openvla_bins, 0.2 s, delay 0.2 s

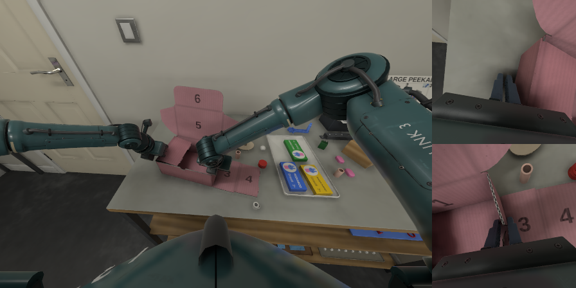R 9 91 577, 13 35 93, 96 20 -21, 16. L -227 44 621, 14 32 94, 97 14 -19, 7. Base. Head 0 43. Camera 483, 0 -73 -68

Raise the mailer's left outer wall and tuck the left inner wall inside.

128 128 128 127 128 129 1 128 128 128 128 128 128 19 128 128 128 128 128
